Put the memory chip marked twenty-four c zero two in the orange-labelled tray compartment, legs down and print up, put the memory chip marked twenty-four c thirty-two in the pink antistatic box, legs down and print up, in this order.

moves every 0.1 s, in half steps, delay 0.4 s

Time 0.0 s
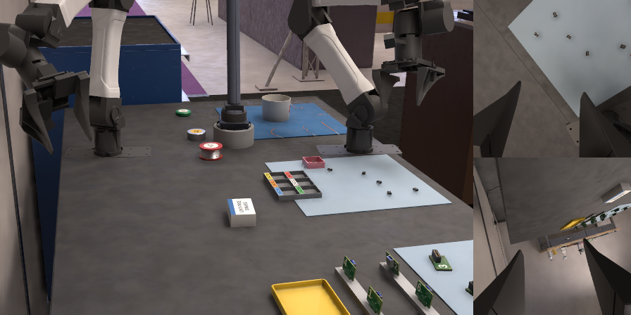C520 R431599529557560444576486563075 L593588579504593464421525556075

hold
R505500503
R514500507500498500500
R533500517
R555498530500494502500
R578500543499490504500
R597504551499488504500
R609508558499486504500
R618508564499484504497
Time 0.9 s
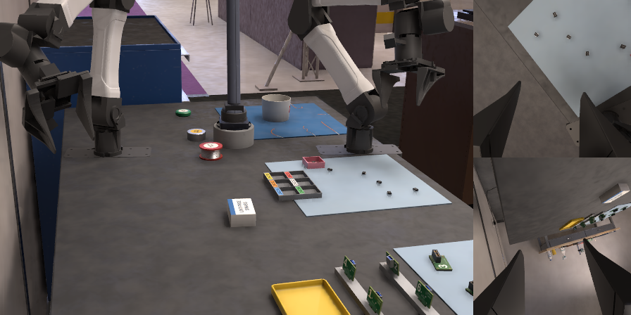C520 R433599530558560445576486564075 L593588579504593464421525556075

R623506565499482506500
R624506563499482506491
R624508561499482506500
R624512561499482506489
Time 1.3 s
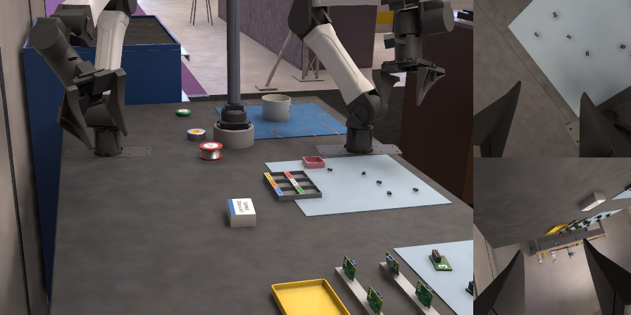C520 R448599538560561449571488569075 L593588579504593464421525556075

R624514563499480506500
R622516561498480507487
R622522561498480509500
R626524560498478509489
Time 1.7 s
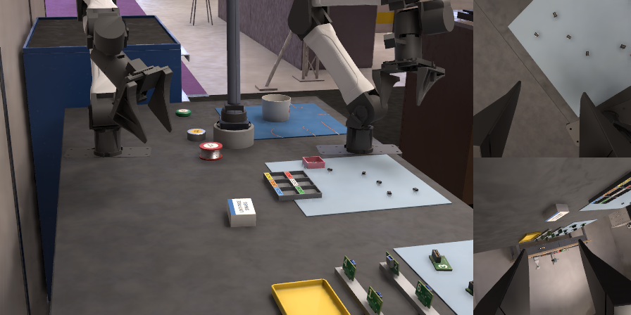C520 R469600548564563456562490578064 L593588579504593464421525556075

R629520559498478507500
R631518559497478505491
R629516559497478503500
R628516564497480503497
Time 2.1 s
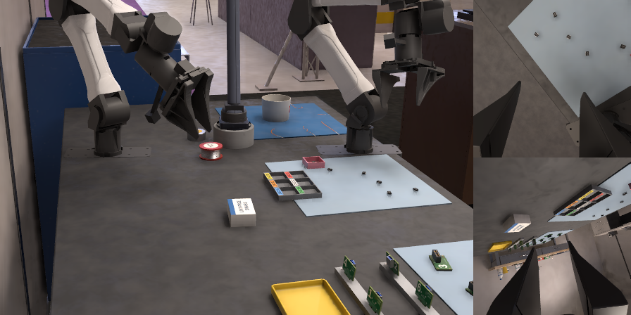C520 R490602559567565464552493585040 L593588579504593464421525556075

R627516566497480505500
R625518567497482505500
R624522561497482503500
R620528555499484502500
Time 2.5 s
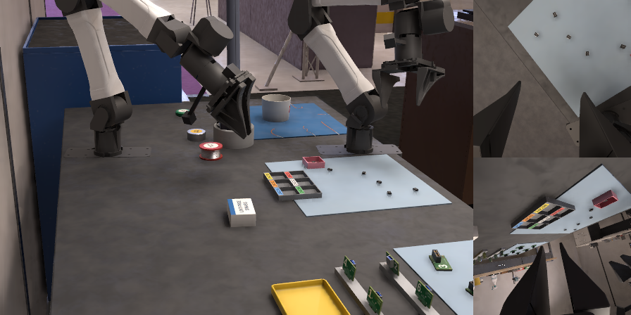C520 R512606569568568472541497591020 L593588579504593464421525556075

R606532549499488502500
R592532542
R568524533
R549518525
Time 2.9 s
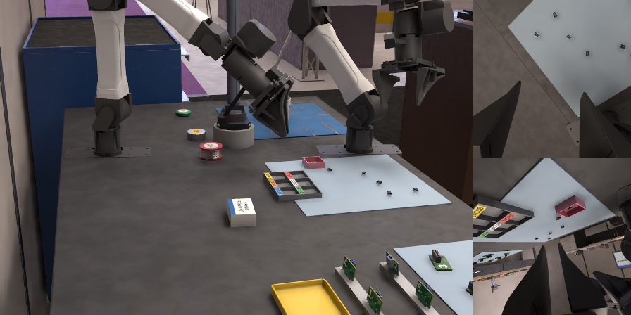C520 R532609579569569479530499595017 L593588579504593464421525556075

R530510515
R518504508
hold
hold
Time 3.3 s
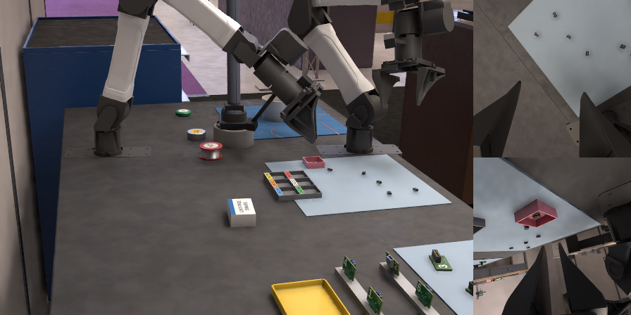C520 R548614587569570482525500597017 L593588579504593464421525556075

R504500499
R501504496500500500500
R496508491499498502500
R487514479496496509500
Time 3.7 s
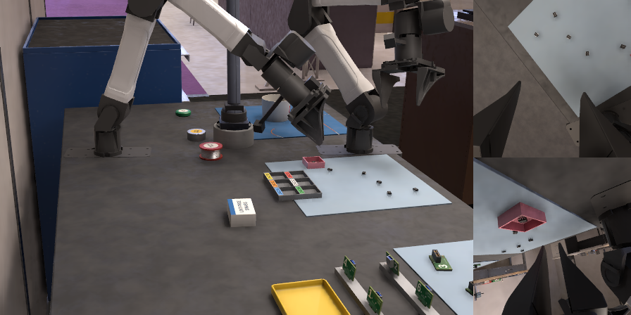C520 R551615588569570482525500597017 L593588579504593464421525556075

R478522466495494514500
R478524466495494514500
R484518475496496509500
R493510487
R497506495501498504500
hold
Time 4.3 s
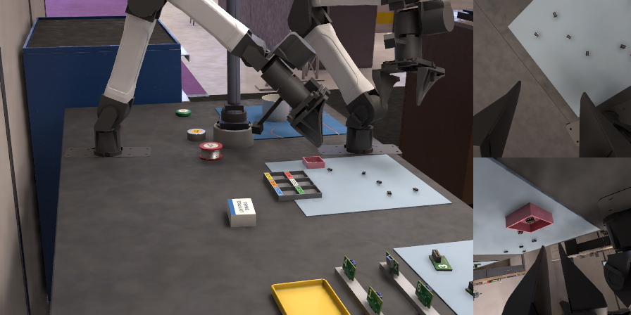C520 R550616586567572482523503597017 L593588579504593464421525556075

hold
R497512497
R497522497
R497532497502500500500
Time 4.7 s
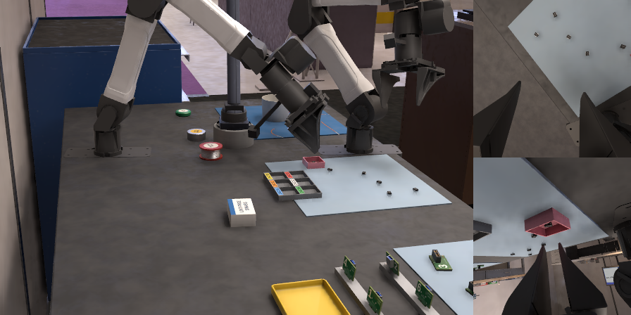C520 R548618582565574482521505598017 L593588579504593464421525556075

R498536500
R498534500
R498528499
hold
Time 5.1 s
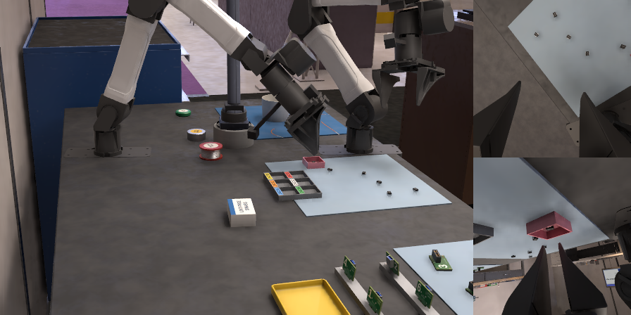C520 R548619582564575482521505598017 L593588579504593464421525556075

hold
hold
R503506503
R503504505500500502497
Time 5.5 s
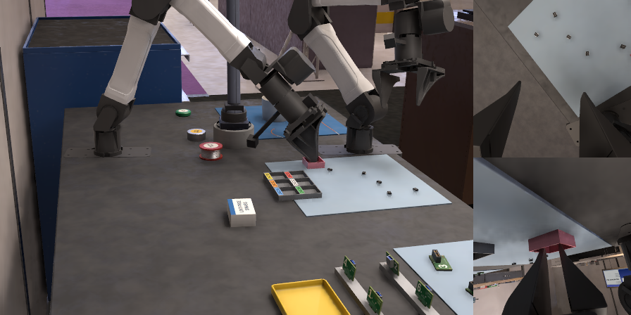C520 R547624582564575483521505598017 L593588579504593464421525556075

R505502503
R503502503500500500497
R503502503500500500500
R500504502500500500497
hold
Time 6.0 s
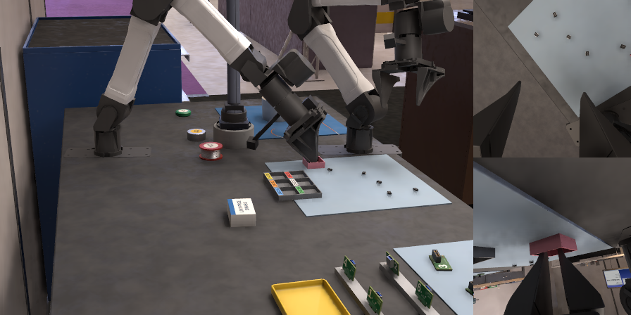C520 R548625582564575483521505598014 L593588579504593464421525556075

R500502502
R500490502
R500478502
R500462502
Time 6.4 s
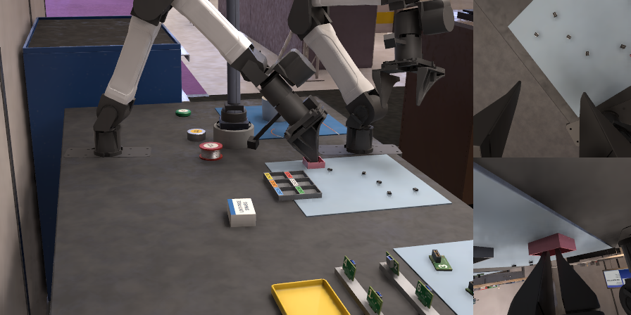C520 R548624583564575483521504598009 L593588579504593464421525556075

R500450498
R493448479
R481454455
R461468425500498498500
R445480400
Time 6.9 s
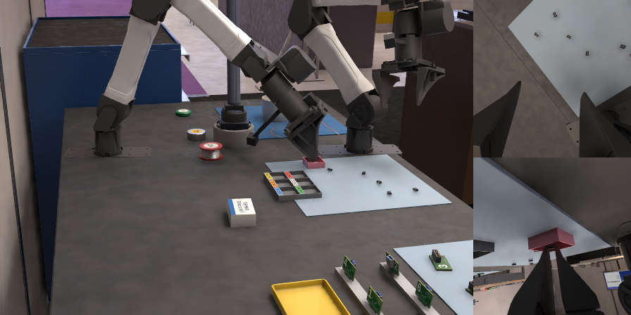C520 R547622583563576483521505598009 L593588579504593464421525556075

R432492389500496500500
R430502389
R438512404502494500500
R446516422
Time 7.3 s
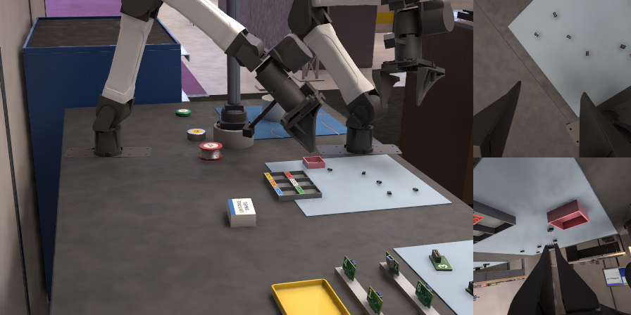C520 R544615574564575483521505598009 L593588579504593464421525556075

R460514444
R475508463
R489504480
hold
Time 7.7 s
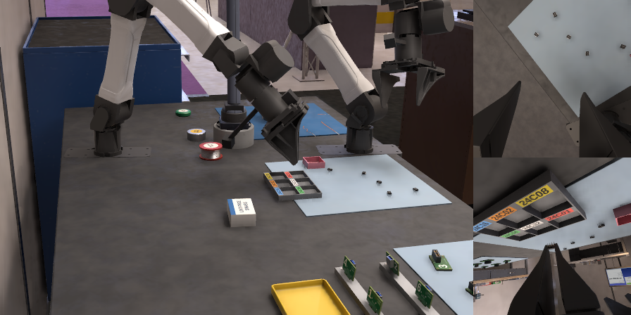C520 R533617556564575485519504598009 L593588579504593464421525556075

hold
R498502500
hold
R501506506
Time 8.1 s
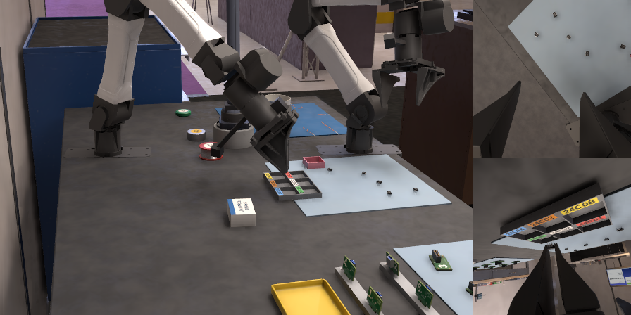C520 R528618550565575485518504598009 L593588579504593464421525556075

R502510510502498501500
R500520510505498503500
R502532510507498502500
R502540508
R501538506
R501530506
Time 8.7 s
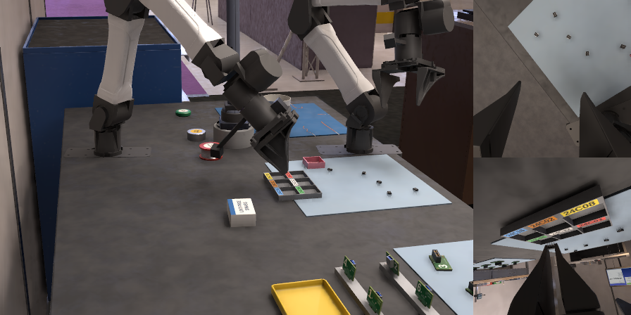C520 R528619551565575486518504598009 L593588579504593464421525556075

R501522506
hold
hold
hold
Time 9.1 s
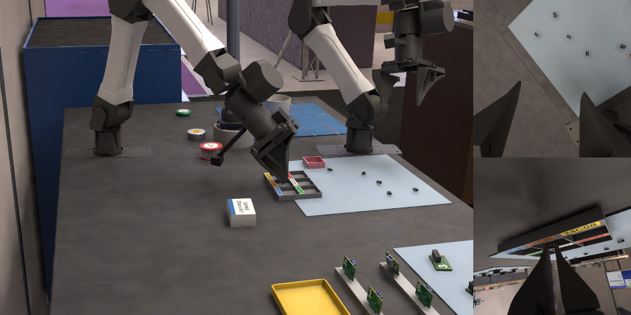C520 R529624551564576488517502598009 L593588579504593464421525556075

R501508504502500501506
hold
hold
hold
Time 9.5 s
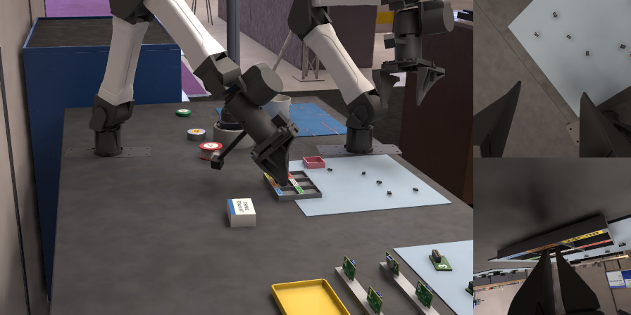C520 R529626551564576487517502598009 L593588579504593464421525556075

R499506504
R501496504
R501484506
R499468504
R501454504500496500500
R516446515500486498500
R533448527501472496500
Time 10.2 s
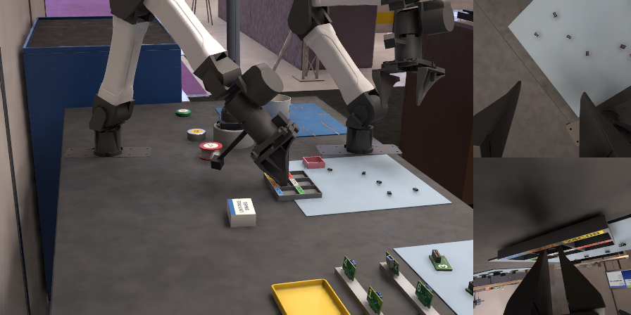C520 R529625551564576487517502598015 L593588579504593464421525556075

R546460538501458496500
R554472545502450493503
R554486547503446495500
R552494547503444497500
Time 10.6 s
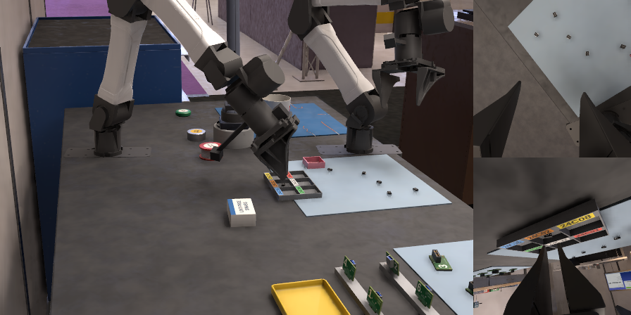C520 R529620552563577490515501599015 L593588579504593464421525556075

R550500544504442499500
R549502542503442497500
R550504544505442497500
R550506548505444497500
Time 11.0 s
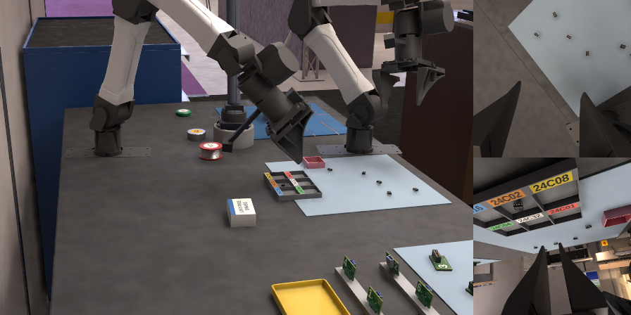C520 R537614559566575508488500599018 L593588579504593464421525556075

R553510549505446497500
R550516548504452499500
R542518537504464499500
R529518528502476500500
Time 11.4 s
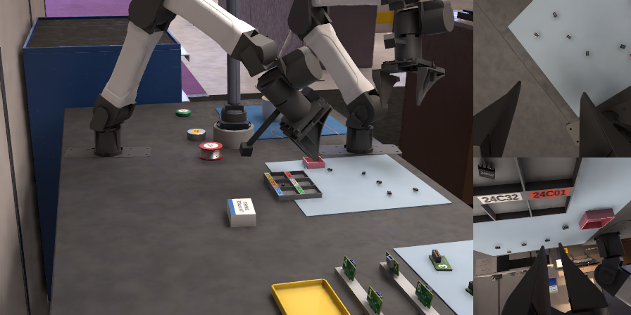C520 R545614566560574531456499590018 L593588579504593464421525556075

R516512517
R509508510
hold
hold
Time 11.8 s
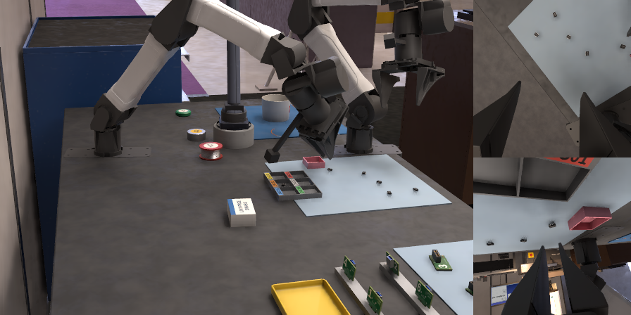C520 R554616573549572548432497573018 L593588579504593464421525556075

R503510505501498498500
R504518507501496496500
R502528510499496496500
R502532508499498496500
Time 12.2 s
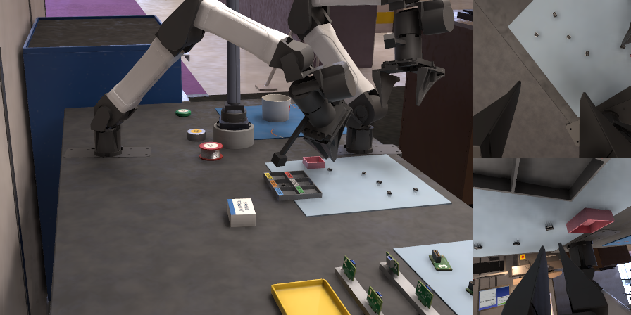C520 R555617575547572551429497570018 L593588579504593464421525556075

R501526506
R501518504
hold
hold
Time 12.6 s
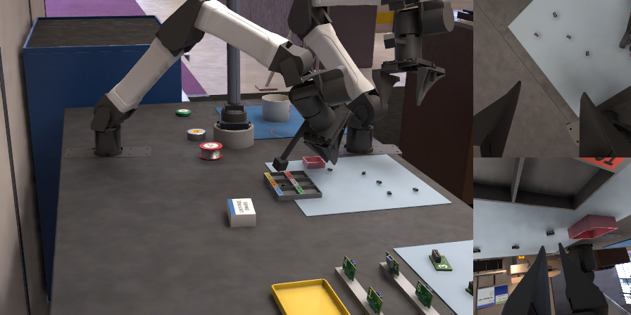C520 R556620576548572551428499569018 L593588579504593464421525556075

hold
R501500504500498500497
hold
R501500504502500500497
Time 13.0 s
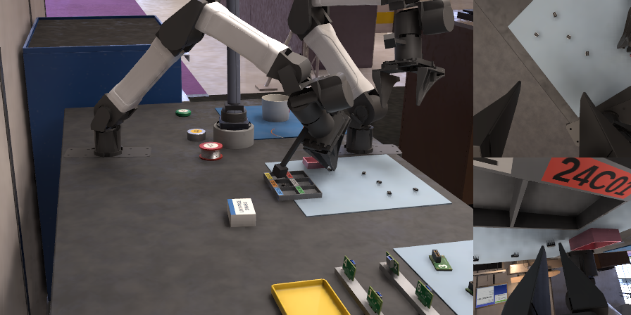C520 R556623576548571551428500569018 L593588579504593464421525556075

hold
R501500504500498500497
R501502504500498500500
R500498502
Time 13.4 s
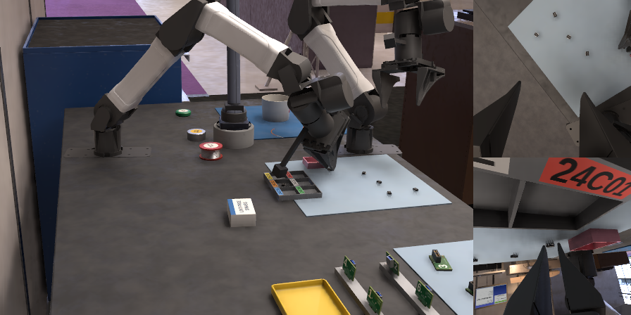C520 R556623576548571551428499569012 L593588579504593464421525556075

R500486502
R500474502
R500460502
R501450504500502498500
